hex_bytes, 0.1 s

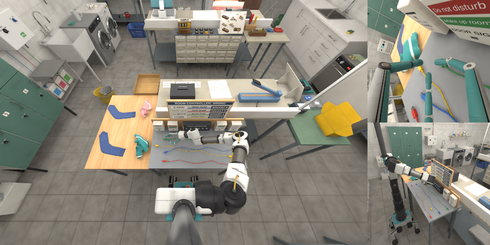R -156 1092 455, -83 54 11, 54 84 -7, 31, tips 0 -22 199, 19 11 199, -19 11 199. Base. Head 0 60. Camera 2019, 0 87 49, 100 0 0

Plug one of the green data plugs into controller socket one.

818834847800800800D2A800800800800800800800800800800800800800800
